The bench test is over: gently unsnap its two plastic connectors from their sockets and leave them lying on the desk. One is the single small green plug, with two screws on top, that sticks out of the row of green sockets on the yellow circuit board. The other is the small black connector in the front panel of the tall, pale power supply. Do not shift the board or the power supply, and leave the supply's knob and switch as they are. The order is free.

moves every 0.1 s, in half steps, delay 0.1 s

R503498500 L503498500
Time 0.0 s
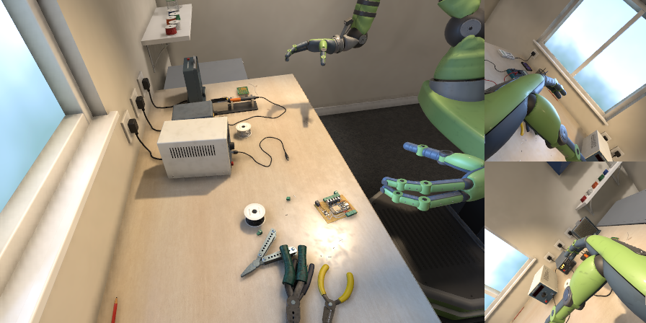C540 R551603508443517420419499558118t515472641i523610644m506610644e632508544 L563589348421517559561507579119t515527641i523390644m506390644e665502321

Lt508495502i500496499m500499500
Lt539471504i501482494m500490500
Lt568432490i502470487m499465495
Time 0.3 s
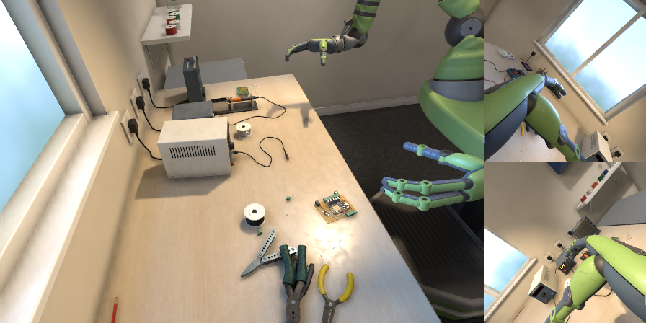C540 R551603508443517420419499558118t515472641i523610644m506610644e632508544 L563589348421517559561507579119t517527641i523389644m506390644e665502321

Lt564398465i503456473m499457490
Lt519386445m498453478
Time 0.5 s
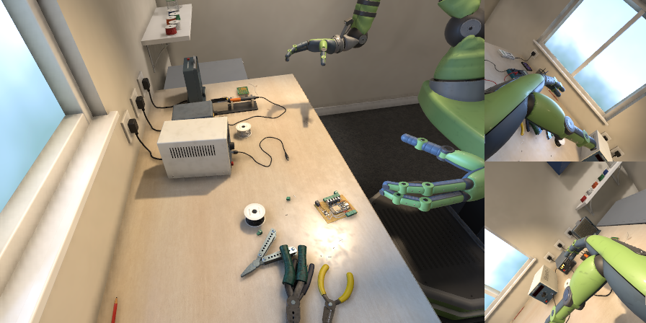C540 R551603508443517420419499558118t515472641i523610644m506610644e632508544 L564589348421517559561507579111t556500644i524372638m506376644e665502321

Lt481414453m499472482
Lt477459477i501495494m499488490
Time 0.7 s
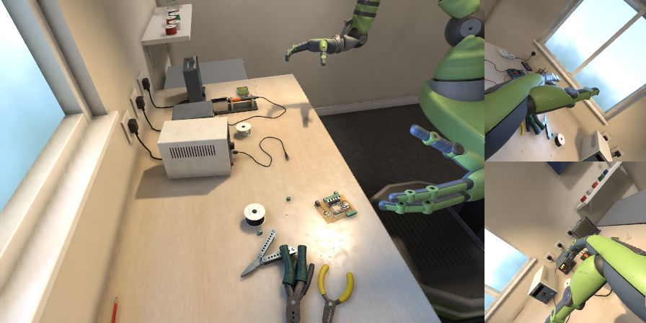C540 R551603508443517420419499558118t515472641i523610644m506610644e632508544 L564589348421517559561507579067t595425611i526344620m505343633e665502321

Lt486489496i498504503m500501500
Lt495510509i491533525m499530518
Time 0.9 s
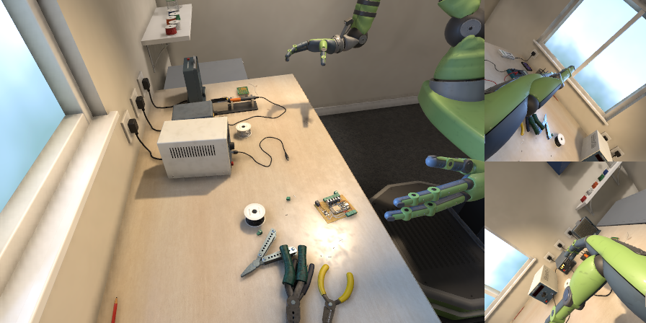C540 R551603508443517420419499558118t515472641i523610644m506610644e632508544 L564589348421517559561507579034t573384587i527340615m504330623e665502321

Lt488527515i488571535m499597518
Lt475545512i491601524m502627471
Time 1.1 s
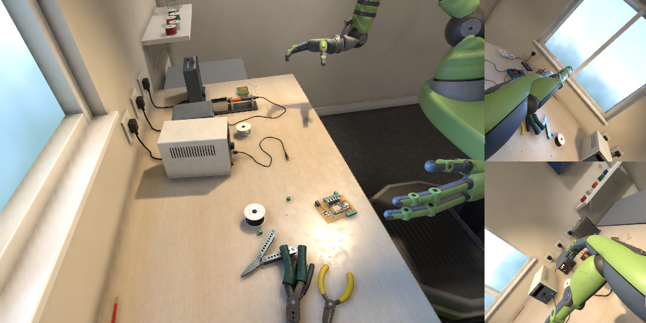C540 R551603508443517420419499558118t515472641i523610644m506610644e632508544 L564589348421517559561507579027t569385590i523348623m504338629e665502321

Lt460555498i496578507m503595443
Lt466543494i500539498m503539447
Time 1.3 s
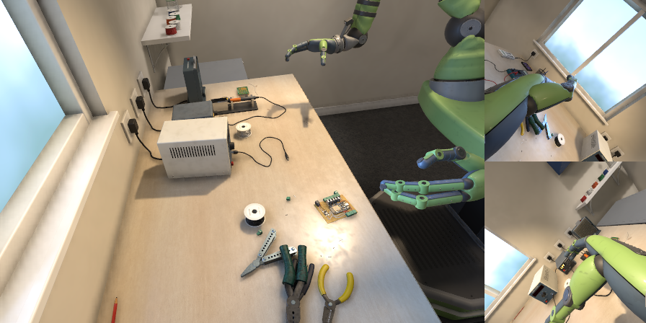C540 R551603508443517420419499558118t515472641i523610644m506610644e632508544 L563589348421517559561507579000t558407601i514409650m503428640e665502321

Lt480523492i501512497m501506480
Lt493509496i500505498m500501495
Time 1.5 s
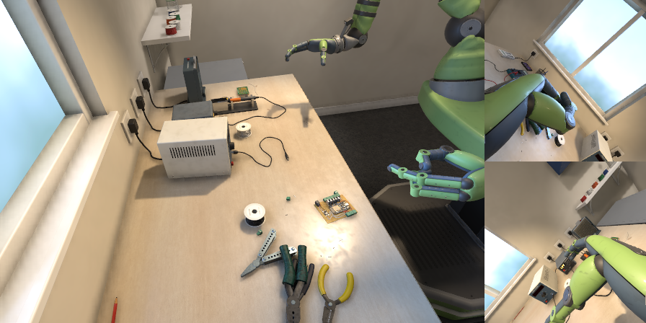C540 R551603508443517420419499558118t515472641i523610644m506610644e632508544 L564589348421517559561507579000t531441596i514448648m506465591e665502321

Lt496505497i500505498m500501497
Rt508505502i500504499m500501500 Lt497504498i500505498m500501497
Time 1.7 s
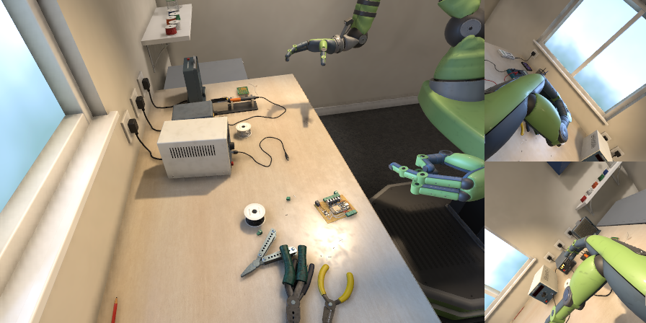C540 R551603508443517420419499558118t515472641i523610644m506610644e632508544 L564589348421517559561507579000t525449593i514451647m506466587e665502321

Rt539529504i501518494m500510500 Li501505498m500501497
Rt569568490i502530487m499534495 Li501504498m500501497
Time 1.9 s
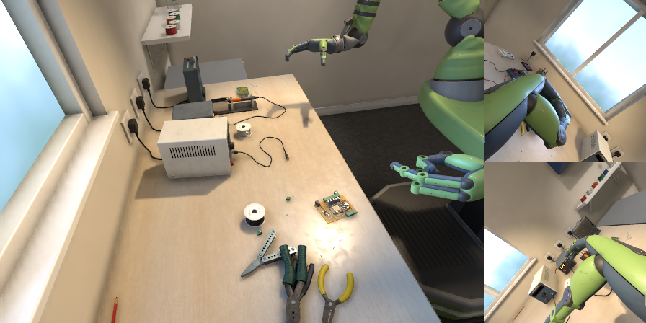C540 R551603508443517420419499558118t517473641i523611644m506611644e632508544 L564589348421517559561507579000t523452592i514454646m506467585e665502321

Rt564602465i503544473m498543490 Li500503499m500500497
Rt519614445m498547478
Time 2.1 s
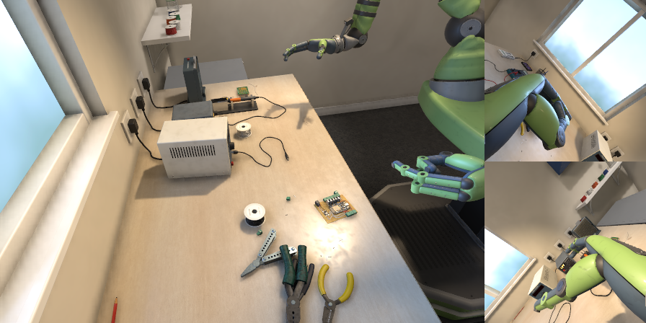C540 R551603508443517420419499558111t556500644i524628638m506624644e632508544 L564589348421517559561507579000t522452592i515457644m506467584e665502321

Rt480586453
Rt477541477i501505494m500512490 Lm500500499
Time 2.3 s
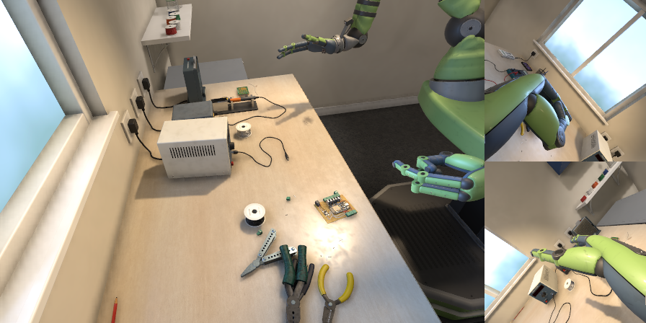C540 R551603508443517420419499558066t595575611i526656620m505657633e632508544 L564589348421517559561507579000t522452592i515458644m506467582e665502321

Rt486511496i498496503m500499500
Rt496490509i491467525m499471518
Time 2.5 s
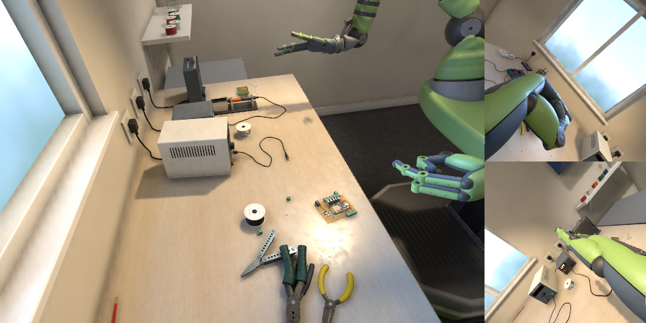C540 R551603508443517420419499558034t573616587i527660615m504670623e632508544 L564589348421517559561507579000t522452592i515459644m506467582e665502321

Rt488472515i488429535m499404518
Rt475455512i491399524m502373471
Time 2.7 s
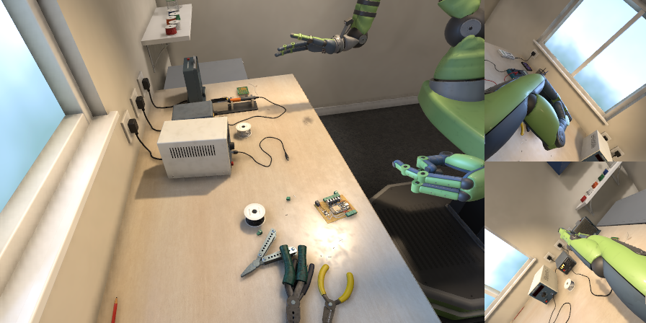C540 R551603508443517420419499558027t570615590i523652623m504662629e632508544 L564589348421517559561507579000t522452592i515459644m506467581e665502321

Rt460445498i496421507m503404443
Rt466458493i500461497m503460447
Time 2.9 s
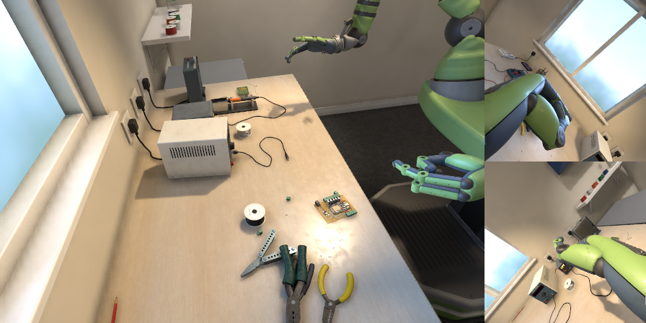C540 R551603508443517420419499558000t559592601i514591650m503573640e632508544 L564589348421517559561507579000t522452592i515459644m506467581e665502321

Rt478474494i501489497m501494480
Rt492490496i500495498m500499495
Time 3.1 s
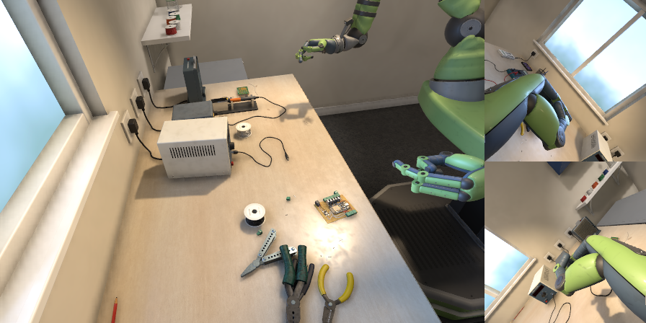C540 R551603508443517420419499558000t531559596i514552648m506535591e632508544 L564589348421517559561507579000t522452592i515459644m506467581e665502321

Rt496495497i500495498m500499497
R502500491502496504500t498498497i500496498m500499497 L502502501498502503500
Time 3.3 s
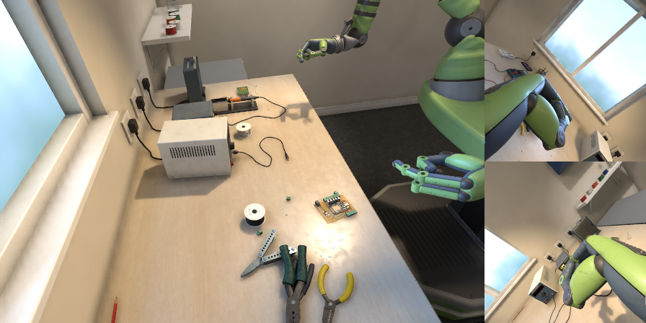C540 R551603508443517420419499558000t524550594i514549646m506534587e632508544 L564589348421517559561507579000t522452592i515459644m506467581e665502321

R500504477506490509500i501496499m500499497 L502508504494506505500
R499510459511482516500i500497499m500499497 L501518506487514507500
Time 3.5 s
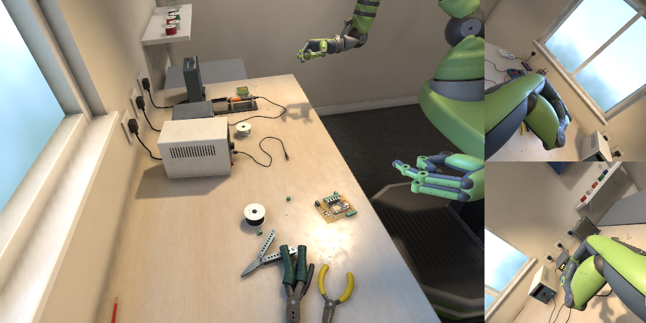C540 R551603508443517420418499558000t522548592i515546645m506533585e632508544 L564589348421517559561508579000t522452592i515459644m506467581e665502321

R498516440513476523500i500497499m500500497 L500526507482518511500
R499518429515472527500 L501530508476524515500
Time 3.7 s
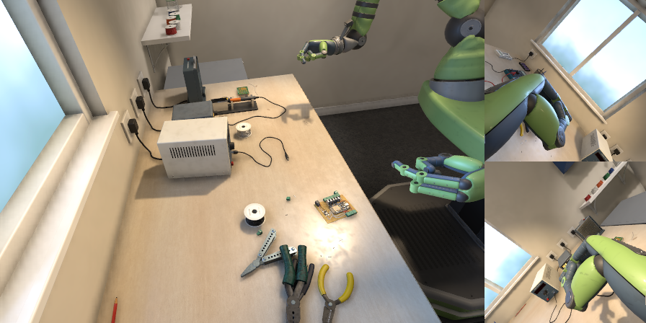C540 R550604505446517418416494554000t522548591i515544645m506533584e630510544 L564590348422517561563511577000t522452592i515459644m506467581e664504319

R499520422517468528500m500501498 L502534511472526517500
R499520419518466529500i500499500m500500499 L502536511472528517500
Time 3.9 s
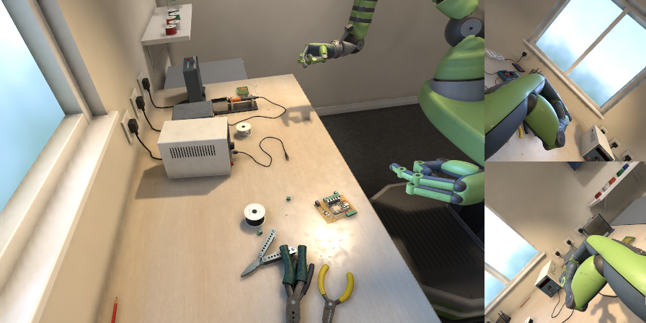C540 R550606499451517415413486547000t522548591i515542644m506533582e625513545 L563593349425518564567518572000t522452592i515459644m506467581e661507316

R499520419520466530500 L500538513472528517500
R498520418519466532500 L500538513472528517500
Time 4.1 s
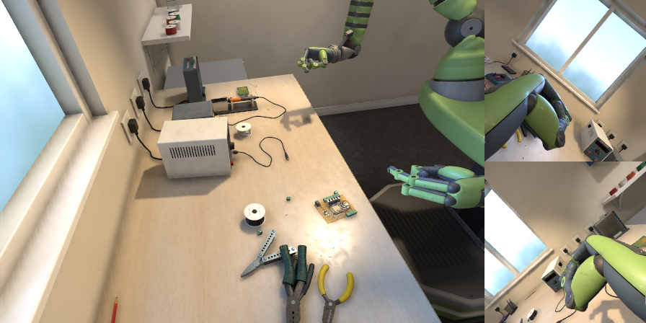C540 R551607492458518411410477538000t522548591i515542644m506534581e621517545 L564596351430520568571527565000t522452592i515459644m506467581e659510313

R498520418517466531500 L502536514471528518500
R499518416517466531500 L502536514471528518500
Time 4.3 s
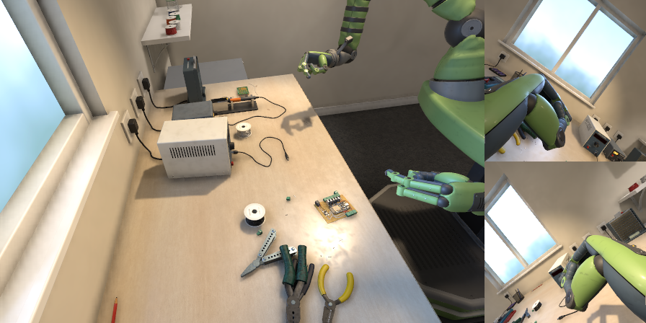C540 R551609485465520409410467528000t522548591i515541644m506533581e616520544 L564599352434522572574535557000t522452592i515459644m506467581e656514310

R499518416518466529500 L502534514471528518500
R500518417520466530500 L499536514471528515500
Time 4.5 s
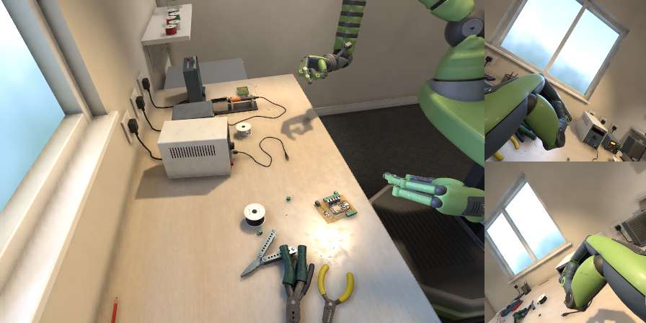C540 R551611478472521406411458517000t522548591i515541644m506533581e612524542 L564602353439525575576543548000t522452592i515459644m506467581e654517308

R500518417520466530500 L499536514471528515500
R499518416519466532500 L499536514471528515500
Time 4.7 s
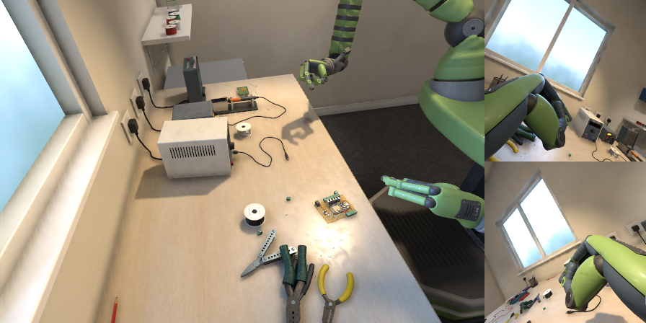C540 R551613471479525405413450506000t522548591i515541644m506533581e608526540 L564605354444529577578551538000t522452592i515459644m506467581e652520306

R499518416517466531500 L501536516471528518500
R497518415518466529500e459520451 L501534516471528518500
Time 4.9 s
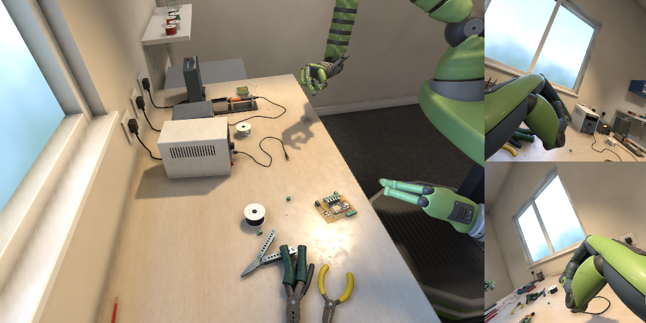C540 R551615465486528405418443495000t522548591i515541644m506533581e605528538 L564609356449533579578557527000t522452592i515459644m506467581e650523305

R499518416518466529500e462516448 L501534516471528518500
R499516416520466530500 L501534516472528517500
